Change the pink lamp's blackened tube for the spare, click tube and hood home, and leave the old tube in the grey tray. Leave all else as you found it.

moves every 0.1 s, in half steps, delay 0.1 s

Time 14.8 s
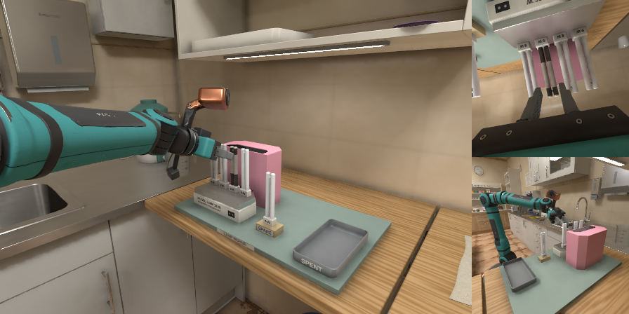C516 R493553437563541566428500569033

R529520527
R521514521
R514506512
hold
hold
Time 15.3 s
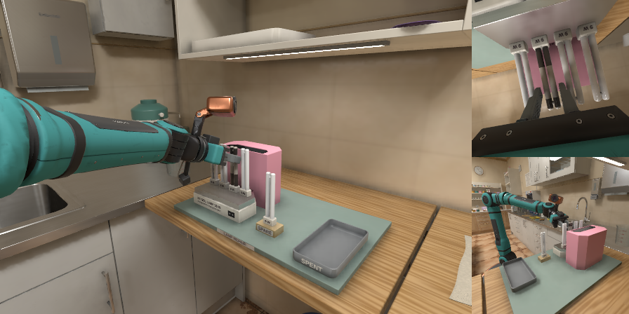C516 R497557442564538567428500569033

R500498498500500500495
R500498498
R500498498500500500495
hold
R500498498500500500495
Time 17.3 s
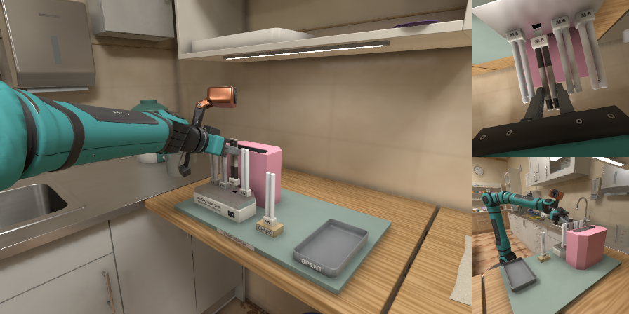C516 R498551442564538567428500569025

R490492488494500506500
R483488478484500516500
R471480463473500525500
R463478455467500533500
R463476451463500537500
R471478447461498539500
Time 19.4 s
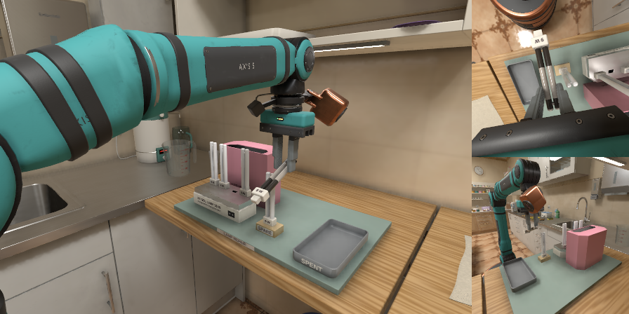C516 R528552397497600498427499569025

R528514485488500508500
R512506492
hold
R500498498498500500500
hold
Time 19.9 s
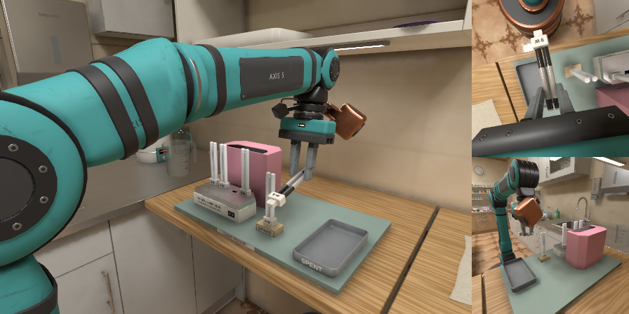C516 R534555394489599489427500569025

hold
hold
R508510498498502502500
R520526499496502504500
R542552499492500508500
R560574500490500510500
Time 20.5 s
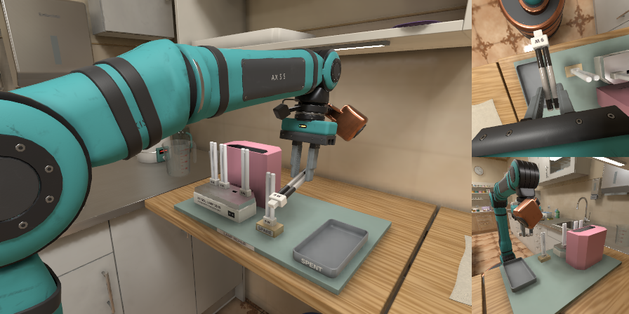C516 R536556394489599488428500569025

R574592498488500512500
R580600498488500512500
R584604496486500512500
R582602498486500512500
R572594498486500512500
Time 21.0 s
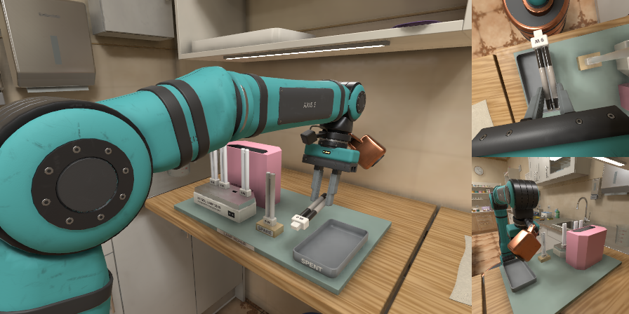C516 R549573394481596481428500569025

R556586497488500512500
R534576497488500510500
R516566496490500510500
R506550496492500508500
R500534498
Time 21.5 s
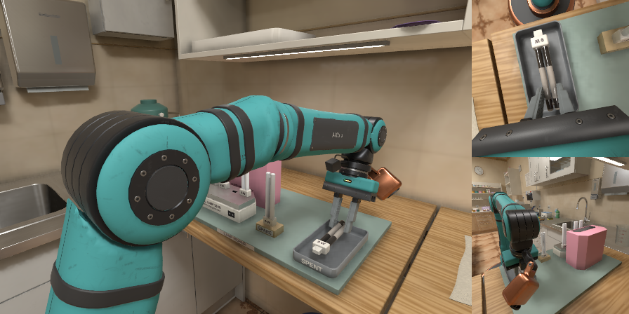C516 R560591394473592472428500569025

R498518498
R496506498498500500515
hold
hold
hold
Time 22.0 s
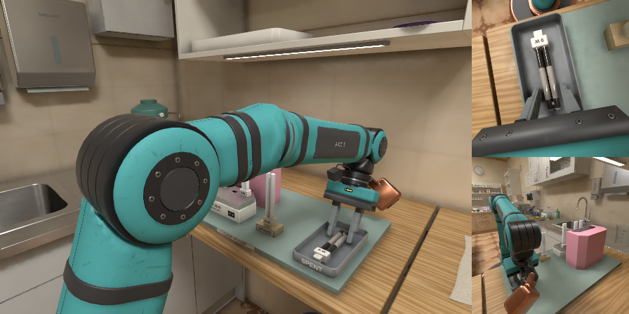C516 R560594394472591470428500569040

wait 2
R496476498502504496500
R494454496504508492500
R484424496506522486500
R470404497506538480500
R456398505507554476500
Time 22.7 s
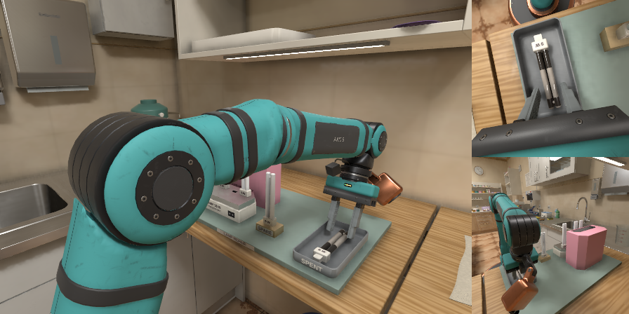C516 R559590394474592472430502572040

R444400509505566474500
R436406512505574474500
R432410512505578474500
R430412512505580474500
R430412512505580474500
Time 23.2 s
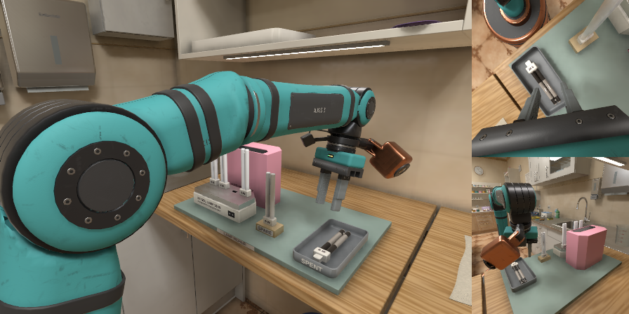C516 R550572395480597485466508594040

R432414512505580474500
R432420516505578474500
R427432522505580478500
R421444530505580480500
R417464542504582486500
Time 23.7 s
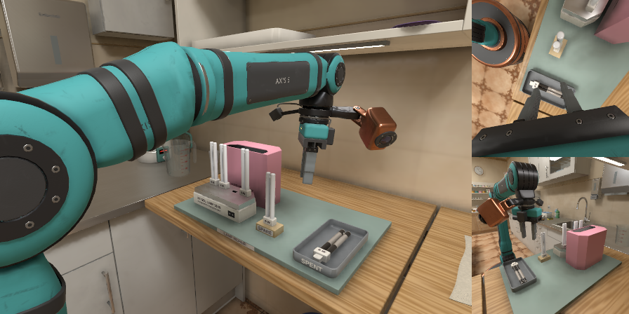C516 R537556398492600495518506598040

R415480548504580488500
R423492548504568492500
R437498538504554494500
R457498525502536498500
R476498513
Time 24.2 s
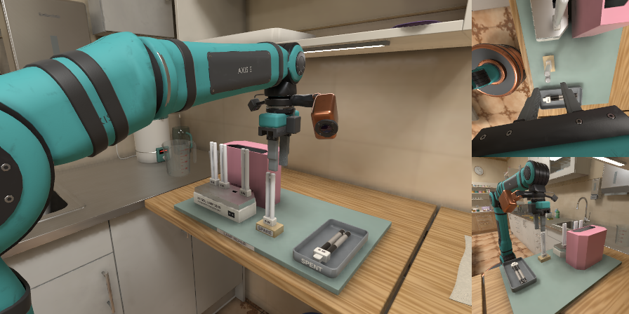C516 R522552407500600500565500576040

hold
hold
hold
hold
R498518500
R496538500
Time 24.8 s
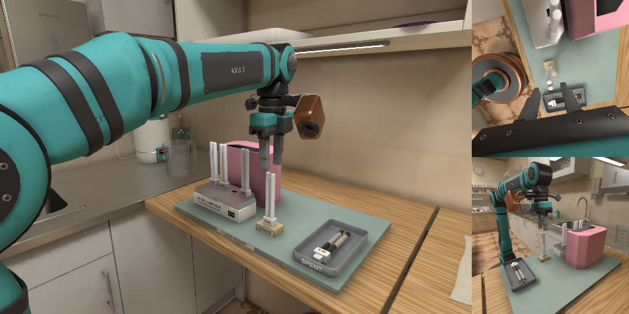C516 R520552408500600500569500572040

R496566500
R496580498
R498574498
R498556498
R498532498
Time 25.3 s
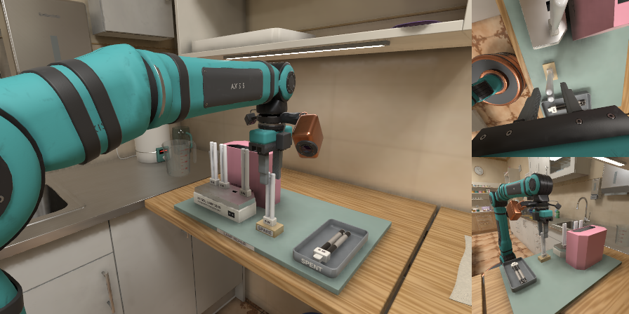C516 R520564408499600500569500572040

hold
hold
R498498498500500500460
hold
hold
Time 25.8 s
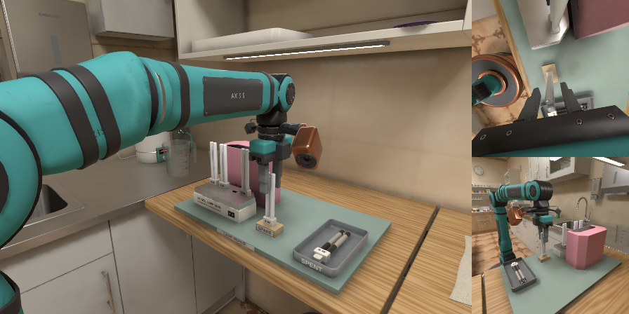C516 R520568408500600500569500572036

hold
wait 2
R498484498
R498468498
R498456498
R498452500
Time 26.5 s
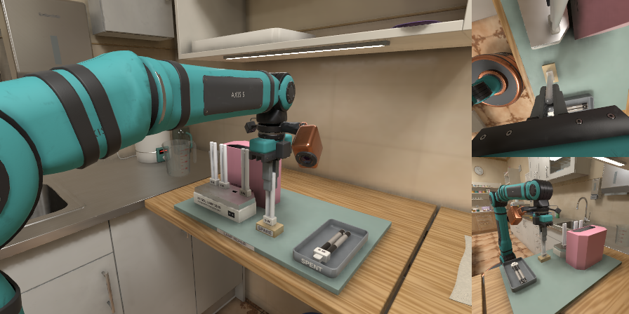C516 R520566408499600500569501572011

R498464500
hold
hold
hold
R498496498
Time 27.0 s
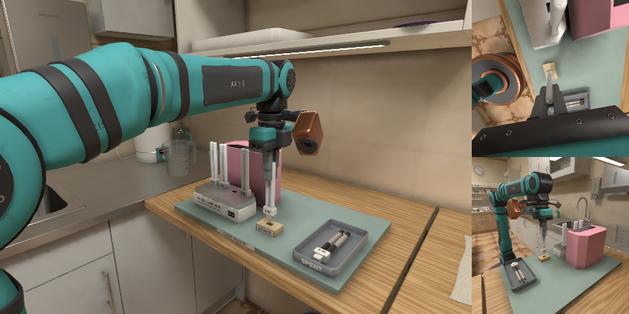C516 R520560408499600500569500572011

hold
R498494498
R496478500
R488460504
R458448519
R425448536
R396460561
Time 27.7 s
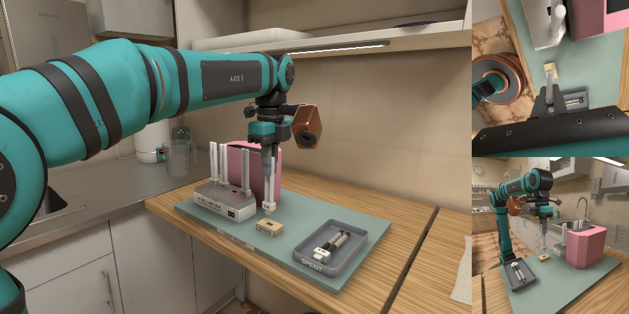C516 R518556409499600500569500572011

R382474581
R380490597
R383498601
R406504594
R432506578
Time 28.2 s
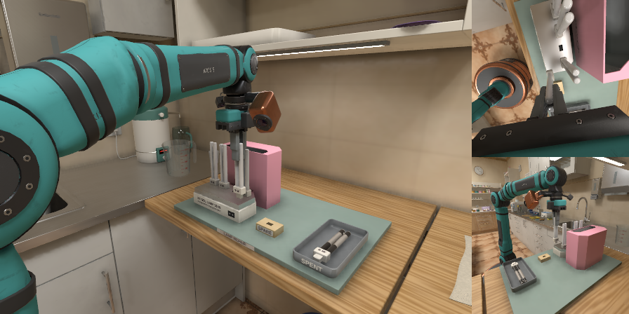C516 R498552424500600499569500572011

R461504553
R481502528
R494500510502500500500
hold
hold
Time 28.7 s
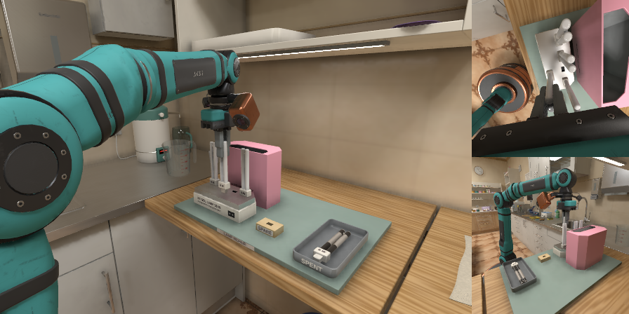C516 R490553434500600500569500572011

hold
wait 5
R508498508
R520498518
R531500531
R539502537
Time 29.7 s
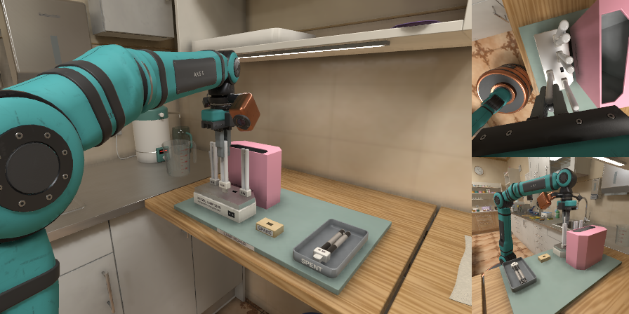C516 R490553435500600500569500572011

R535504535
R527508527
R516510514
R508514506
R502514502
